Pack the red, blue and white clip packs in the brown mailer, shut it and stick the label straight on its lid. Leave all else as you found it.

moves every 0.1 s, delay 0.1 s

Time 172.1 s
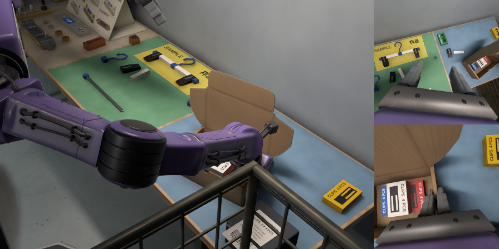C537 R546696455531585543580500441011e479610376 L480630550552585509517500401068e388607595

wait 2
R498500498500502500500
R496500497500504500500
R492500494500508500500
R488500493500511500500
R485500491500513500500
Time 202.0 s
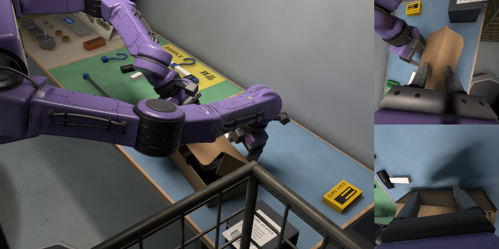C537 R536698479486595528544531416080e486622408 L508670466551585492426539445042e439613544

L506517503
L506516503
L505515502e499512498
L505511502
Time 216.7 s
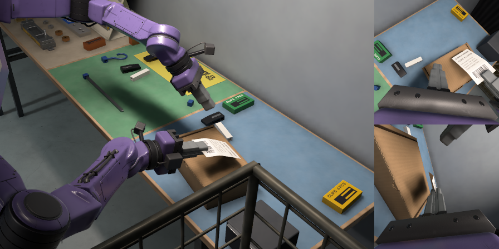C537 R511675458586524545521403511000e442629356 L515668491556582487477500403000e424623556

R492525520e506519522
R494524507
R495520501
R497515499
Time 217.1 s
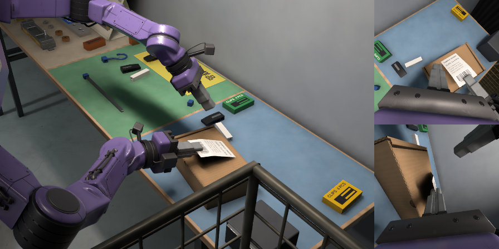C537 R508682465587524544521403511000e445636365 L515668491556582487477500403000e424623556

R498509499
R499505499
hold
hold
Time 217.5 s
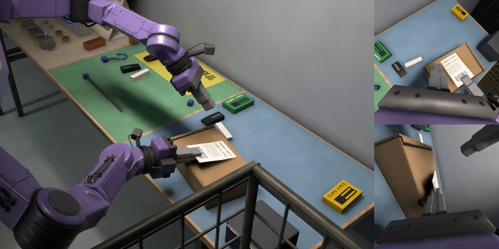C537 R507686465587524544521403511000e445638366 L515668491556582487477500403000e424623556

hold
L504505493
L509511485
L516521472
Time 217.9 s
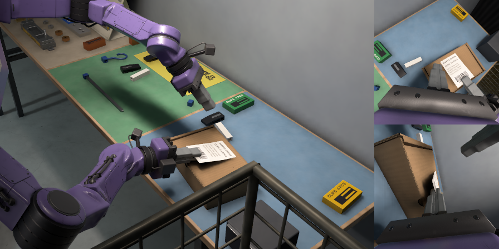C537 R507686465587524544521403511000e445638366 L516669491556582487477500403000e424623556

L522527465
L524531460
L523531463
L516530473
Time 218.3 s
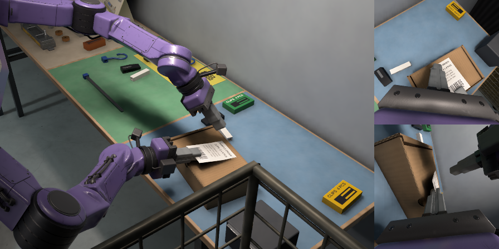C537 R507686465587524544521403511000e445638366 L522677480556582487477500403000e429626543

L509528484
L503523493
L501519498
L500513500
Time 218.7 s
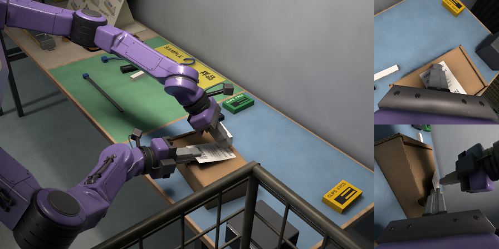C537 R507686465587524544521403511000e445638366 L527687473556582487477500403000e431630532

R500500500500500500513 L500509500
L500505500
hold
hold
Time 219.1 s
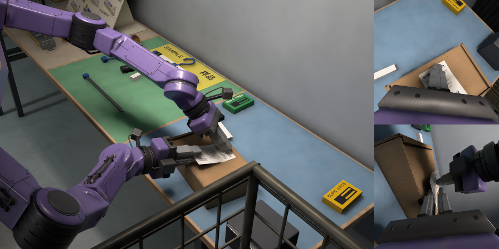C537 R507686465587524544521403511013e445638366 L527689473556582487477500403000e430632531

R499500500
R497499498
R492497496
R486495492
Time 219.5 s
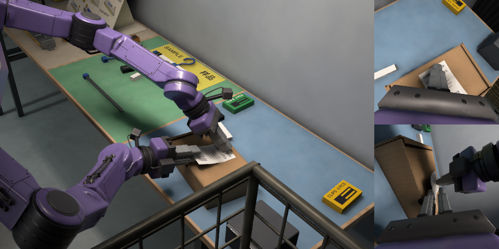C537 R507686465587524544521403511013e445638366 L527689473556582487477500403000e430632531

R479493489
R469488484
R462484480e484493474 L500503501
R461483480e482493474 L499498500
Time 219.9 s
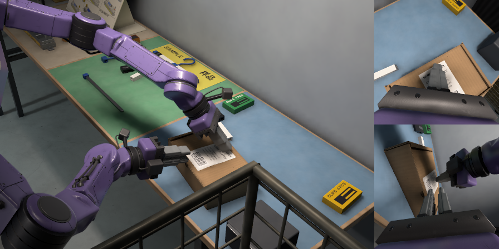C537 R500684461587524544521403511013e443637361 L527689473556581487477500403000e430632531

R467486484e484495479 L495493498
R480491491 L486490494
L478491490
R497499499 L477499489e497504510
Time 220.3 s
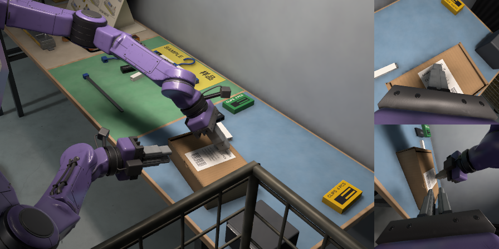C537 R488678455587524544521403511013e437634353 L524687471556582487477500403000e430631532

L482507491
L489512494
L495511497
L499507500
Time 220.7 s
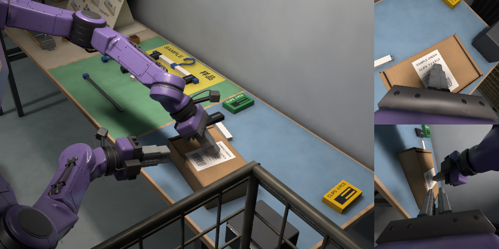C537 R488678455587524544521403511013e437634353 L518689468556582487477500403000e429633535

hold
hold
L499503500
L498498500
L494493498
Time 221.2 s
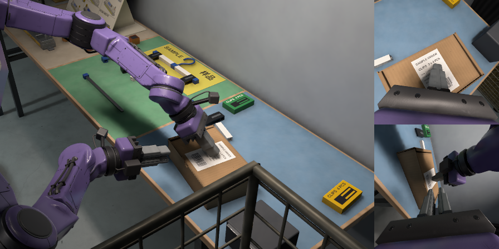C537 R488678455587524544521403511013e437634353 L518690468557581487477500403000e429633535

L486490494
L478491489
L476499488
L481507490
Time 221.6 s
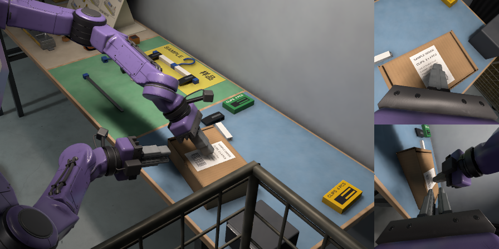C537 R488678455587524544521403511013e437634353 L514687467556582487477500403000e429632537

L489512495
L495512498
hold
hold
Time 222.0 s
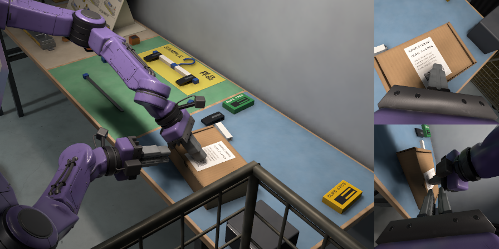C537 R488678455587524544521403511013e437634353 L509690464556582487477500403000e428633538

hold
hold
R502495496500500500537 L500499500
R503488490 L500493500500500501540
R505475481 L499483501500500501540
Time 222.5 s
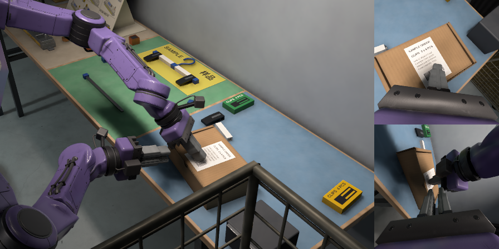C537 R488678455587524544521403511013e437634353 L509690464557581487477500403000e428633538

R509462475 L496477502501501500534
R508465475 L492467507
R504475481 L488458511
R502486490 L481457518500500499500e495481530
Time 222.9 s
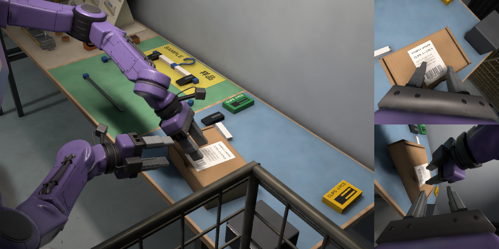C537 R489669448586524544521403511050e433627345 L509682465555582487477500403050e429629540

L477459522e492484532
L479466520e492486528
R500500500 L484475515
L491486508
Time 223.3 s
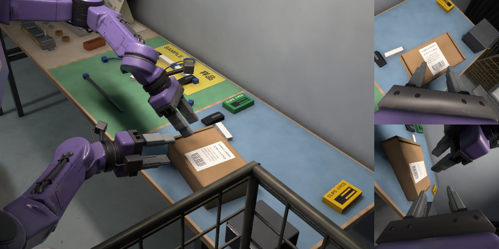C537 R490666445587524544521403511050e431624343 L503670470556582487477500403050e427623550

hold
hold
hold
hold
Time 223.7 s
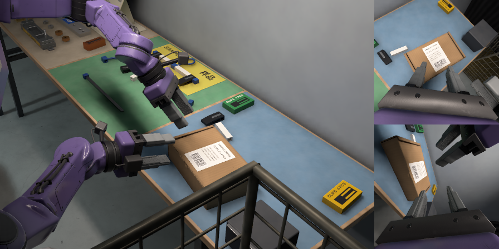C537 R490666445587524544521403511050e430624343 L499665473556582487477500403050e426621553

hold
hold
hold
hold
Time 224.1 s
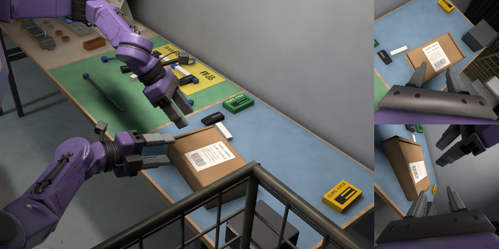C537 R490666445587524544521403511050e430624343 L499665473556582487477500403050e426621553

hold
hold
hold
hold
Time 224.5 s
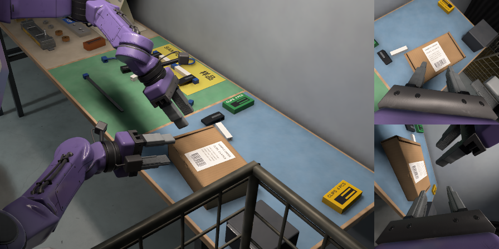C537 R490666445587524544521403511050e430624343 L499665473556582487477500403050e426621553

done
